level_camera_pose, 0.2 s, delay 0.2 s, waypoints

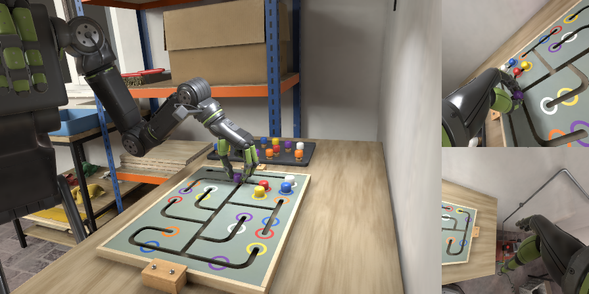R -234 18 368, 0 100 0, 63 0 -78, 96, tips 15 -12 123, 21 106 124, 4 106 125, -13 107 122, -28 104 102. L 17 292 680, 0 100 1, -91 0 41, 14, tips 15 -33 124, 23 -62 125, 7 -62 125, -10 -43 56, -22 -42 51. Base. Camera 329, -2 31 95, 100 8 0
R441504342500600500563500422096t500500500i500500500m500500500r500500500l500500500 L504573420500600501409500541014t500500500i500500500m500500500r500500500l500500500 B500500500

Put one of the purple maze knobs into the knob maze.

L490573426499600500409499541001t502487496i499507498m500505498r500501501
